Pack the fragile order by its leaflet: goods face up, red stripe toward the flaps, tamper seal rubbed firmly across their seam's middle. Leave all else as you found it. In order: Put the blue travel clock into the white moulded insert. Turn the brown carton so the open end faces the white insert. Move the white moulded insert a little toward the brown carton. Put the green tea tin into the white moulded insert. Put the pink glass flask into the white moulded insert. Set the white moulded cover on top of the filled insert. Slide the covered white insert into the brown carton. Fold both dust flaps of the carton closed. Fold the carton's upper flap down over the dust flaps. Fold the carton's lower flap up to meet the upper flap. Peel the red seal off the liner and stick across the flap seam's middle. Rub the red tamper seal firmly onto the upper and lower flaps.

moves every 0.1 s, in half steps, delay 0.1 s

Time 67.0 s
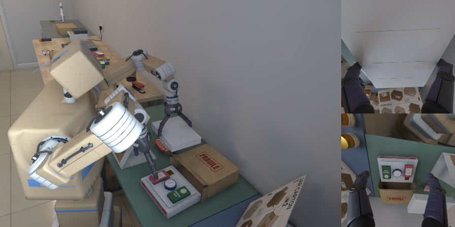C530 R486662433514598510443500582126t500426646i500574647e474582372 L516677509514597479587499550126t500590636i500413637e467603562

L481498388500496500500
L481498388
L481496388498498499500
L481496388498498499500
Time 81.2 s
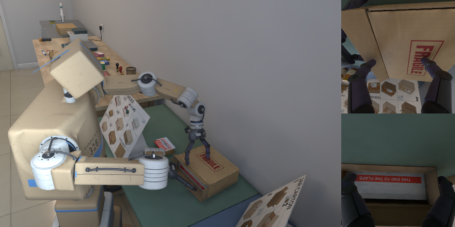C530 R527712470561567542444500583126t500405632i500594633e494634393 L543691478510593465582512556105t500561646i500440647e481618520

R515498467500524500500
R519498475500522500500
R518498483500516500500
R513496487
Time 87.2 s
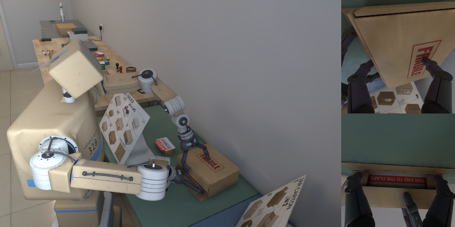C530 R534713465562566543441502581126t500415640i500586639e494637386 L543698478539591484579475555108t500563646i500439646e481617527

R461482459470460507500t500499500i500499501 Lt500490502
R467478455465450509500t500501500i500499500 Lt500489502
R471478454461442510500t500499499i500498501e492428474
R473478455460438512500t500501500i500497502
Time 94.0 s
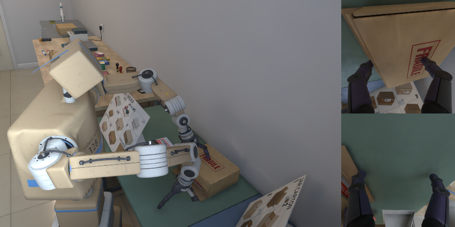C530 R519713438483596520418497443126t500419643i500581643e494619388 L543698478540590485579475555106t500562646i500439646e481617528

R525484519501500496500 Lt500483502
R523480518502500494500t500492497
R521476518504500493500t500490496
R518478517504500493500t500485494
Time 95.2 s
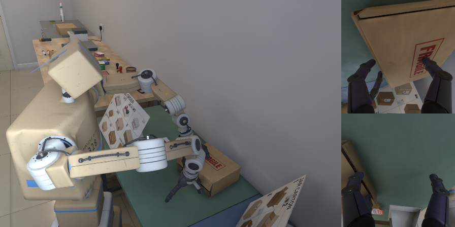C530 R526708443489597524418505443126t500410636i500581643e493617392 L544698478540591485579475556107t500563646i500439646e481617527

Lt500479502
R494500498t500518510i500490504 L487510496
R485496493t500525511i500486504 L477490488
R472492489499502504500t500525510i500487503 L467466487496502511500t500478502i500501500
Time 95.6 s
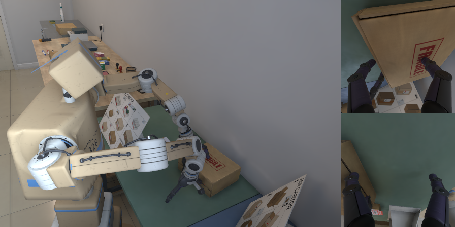C530 R526708443489597524418505443126t500409637i500577645e493617392 L543697478539591485579475556106t500561646i500439646e481617528

R455490489501500503500t500518508i500489501 L465444499499502510500
R456482506507498498500t500504502i500488500 L470432528501500511500t500501500
R461478535513498492500i500488500 L469444566504500512500t500515499
R467480561518498489500t500501500i500489500 L471464593509502516500t500518498
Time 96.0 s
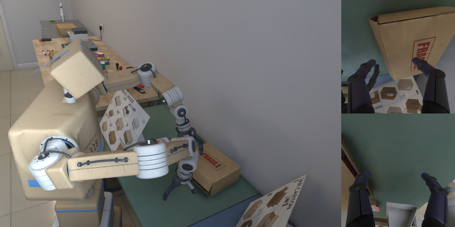C530 R519705443490596527418508443115t500429646i500561647e493615384 L537687480534593485581480555088t500544648i500440646e479610531

R471484573521498488500t500508500i500488500 L472480607511502516500
R473484573522498486500t500512500i500488500e501506503 L472490609511502516500t500506499
R473482573522498484500t500513500i500488500 L472502607511502516500e485486545
R472482571522498484500t500511500i500488500 L474516601511504516500t500501500
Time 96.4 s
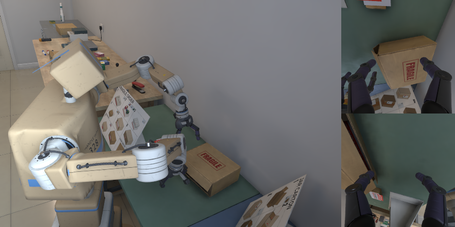C530 R514702457499592540420523444092t500438646i500547647e493615382 L532684502524597491584484553103t500560646i500440646e476605542

R472484571522498486500t500509500i500488500 L473530599511504516500
R474486571522498484500t500508500i500488500 L473542599511502516500
R474488571520500484500t500509500i500488500 L474548597512502515500
R472492571520500484500t500510500i500488500 L477550587510502514500
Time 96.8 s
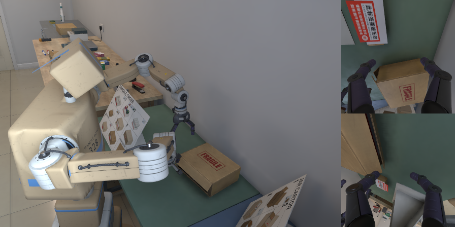C530 R509699472508584553424540448067t500450646i500534647e493617384 L526691522512599498586490550104t500560646i500440646e474605551

R472494571520500484500t500510500i500488500 L483552564509502510500
R471498573521498482500t500510500i500489500 L489546539506500506500
R474498571521500482500t500512500i500494500 L492526516
R474500571521500482500t500512500i500496500e501536540
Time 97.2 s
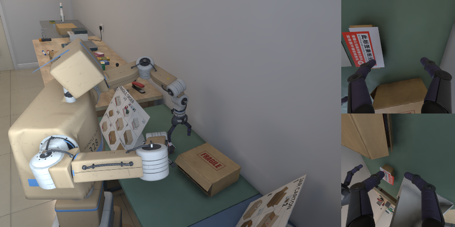C530 R504699488517575564430555454042t500462646i500521647e494622391 L524701534506600503587494548104t500560646i500440646e474611555

R474500571521500482500t500512500e498536544
R472500571521500482500t500512500e495536547
R474500569521502482500t500505499i500492498e493540546 L499498497
R476502566518502483500t500501500i500500499e488546549
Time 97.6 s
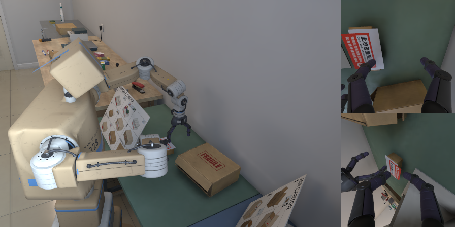C530 R499699503525563574438569463025t500477646i500518647e493629400 L523702535506600503587493548104t500560646i500440646e474612556

R482510553513500487500t500506498i500492497
R490516537510500491500t500517494i500480491
R499524523t500504500i500503501
R502524511
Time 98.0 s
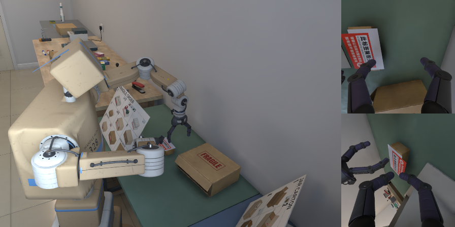C530 R497701514530554578443576469002t500487643i500505642e491637409 L523702535506600503587493548104t500560646i500440646e474612556

R501514504
hold
hold
hold
hold
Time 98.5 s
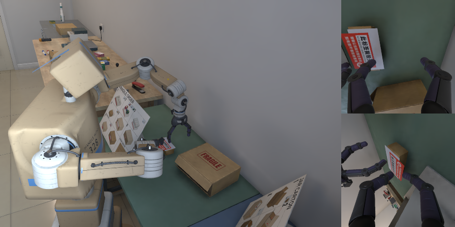C530 R497704515530554579444577470019t500482646i500518646e490640410 L524702535506600503587493548104t500560646i500440646e474612556

hold
R499498496 L499496497
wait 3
R502506501 L500508494500502500500
R507516504 L503518491
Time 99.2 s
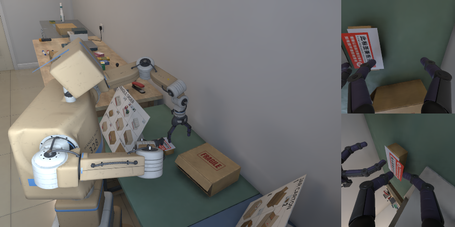C530 R497704515530554579444577470019t500482646i500518646e490640410 L524702535506600503587493548104t500560646i500440646e474612555

R511514506 L501522492502502501500
R514506509498502499500 L500518494
hold
R501498503500500500500
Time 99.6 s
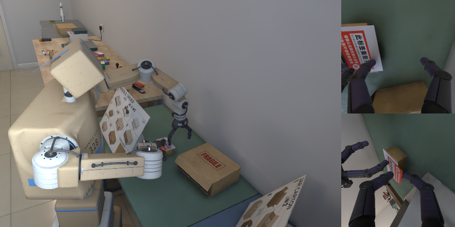C530 R500707516531554578444577469019t500482646i500518646e490642412 L524705533505600503588494547104t500560646i500439646e475614553

hold
L499504497i500501501
Rt500504500i500496500
hold
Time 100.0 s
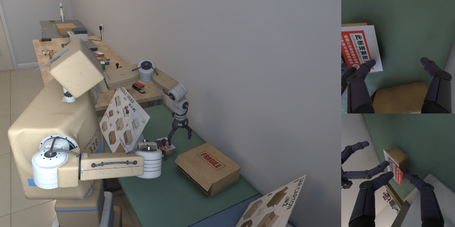C530 R500707517531554578444577469019t500482646i500518646e489642412 L525706533505600503588495547104t500560646i500439646e476614553

Rt500504500i500495500
Rt500504500i500495500 L497504497
Rt500504500i500495500 Li500502502
Rt500504500i500495500
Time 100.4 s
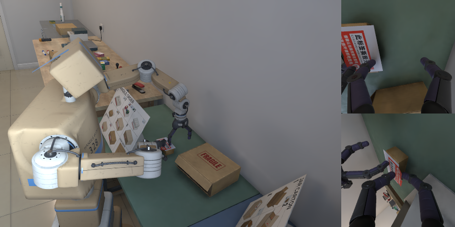C530 R500707517531554578444577469010t500486646i500513646e489642412 L525706533504600503588495547104t500560646i500439646e476614553

Rt500504500i500495500
Rt500504500i500495500
Rt500504500i500495500
Rt500502500i500499500
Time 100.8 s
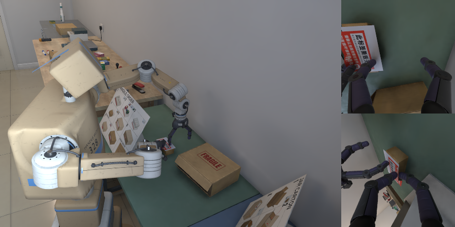C530 R500707517531554578444577469000t500491646i500508647e489642412 L524705533504600503588495547104t500560646i500440647e476614553

Rt500505497i500491495
Rt500511494i500482490
Rt500515491i500476485 Li500501500
Rt500515492i500477487
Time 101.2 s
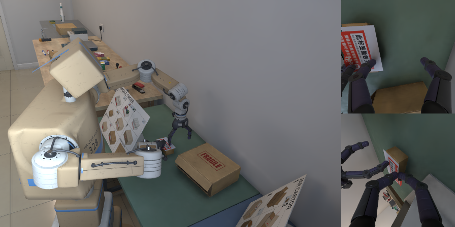C530 R500707517531554578444577469000t500493645i500505646e489642412 L524705533504600503588495547104t500560646i500440647e476614553

hold
hold
hold
R499488497
R499482497
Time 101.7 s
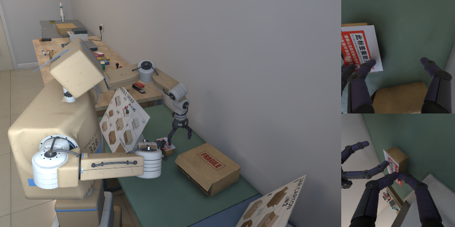C530 R500707517531554578444577469000t500494645i500505646e489642412 L524706533504600503588495547104t500560646i500440646e476614553

R501476498
R503476499
R504478501
R508482503
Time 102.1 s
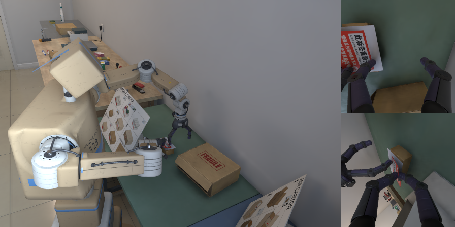C530 R500704517531554578443577469000t500494645i500505646e490640412 L524706533504600503588495547104t500560646i500440646e476614553

R509482505 Li500501501
R511482504
R511484504
R511484504
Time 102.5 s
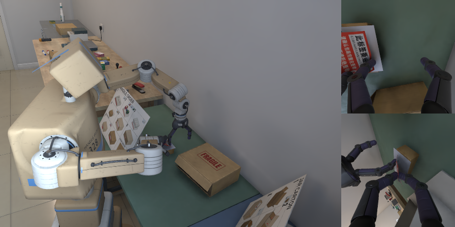C530 R502701518531554578444577469000t500494645i500505646e490638412 L524706533504600503588495547104t500560646i500440646e476614553

R508482503
R504482501
R497478497 Li500501502
R491476489
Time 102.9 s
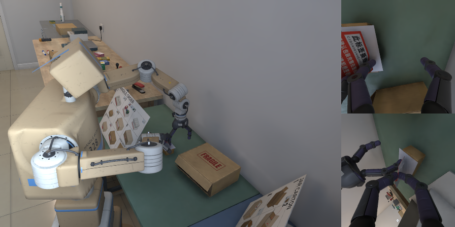C530 R504698519531554578443577469000t500494645i500505646e490636412 L524706533504600503588495547104t500560646i500440646e476614553

R484474473
R475474460e510474472 Li500502501
R477476450
R479480449
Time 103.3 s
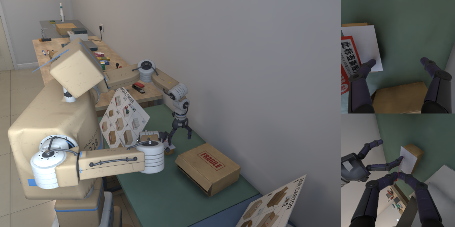C530 R502693515531554578444577469000t500494645i500505646e492632408 L524705533504600502588495547104t500560646i500440647e476614553

R489488465
hold
R499498497 Li500501500
hold
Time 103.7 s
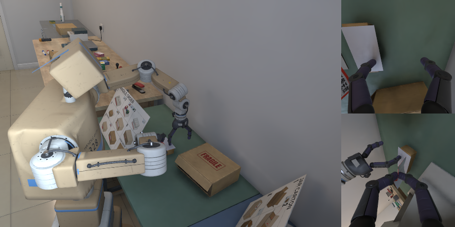C530 R499691508531554578444577469000t500494645i500505646e493630403 L524705533504600503588495547104t500560646i500440647e476614553

R497496495 L498502499
R497494478501498498500 L499492497
R495490458501498496500 L499478496
R495484433504496495500 L499460485497504495500
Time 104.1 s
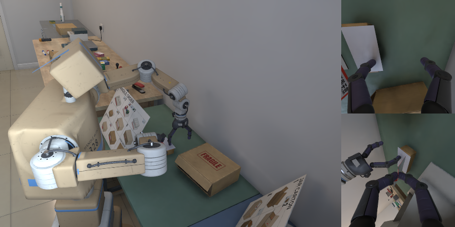C530 R499691507531554578444577469000t500494645i500505646e493629401 L524705533504600503588495547104t500560646i500440647e476614553

R494482411504494495500 L499448470494508494500i500499500
R493480401504494493500 L503450446488516492500
R495482403504494493500e493494394 L509460425482522490500
R500482405504494493500 L511466417479526489500e500492494
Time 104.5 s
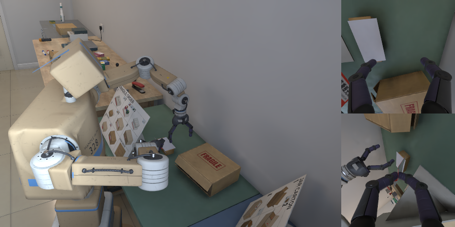C530 R498687490530551581448580469000t500494645i500505646e494628384 L525697527509600498590493542103t500560646i500440647e474610554

R506478407506494494500 L510466413477528486500e500492494
R517476411506494494500 L511466411477528486500e503494492
R526478416504494493500 L509470412479526487500
R538476420504494493500 L510468413478526484500
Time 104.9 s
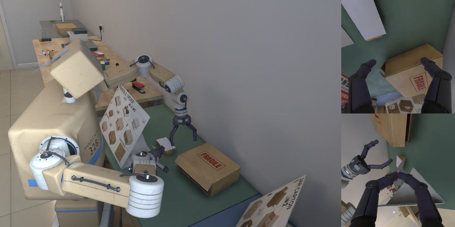C530 R500683472530546583453583470000t500494645i500505646e490627362 L528690510515597481596490526104t500560646i500440647e473608553

R546476419504494493500 L510470413479526482500
R552474421504494493500 L512478415479526482500
R553472423504494493500 L511492417479524480500
R555472426504494493500 L510514421479524480500
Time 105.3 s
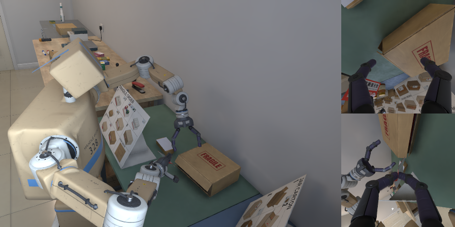C530 R509679455528542586458586471000t500494645i500505646e480626344 L531685491521591465598481510104t500560646i500440647e475609551

R553474431504494493500 L508532427480524477500
R534482456 L502548456487516464500
L494552487493506453500
L485546506496500454500
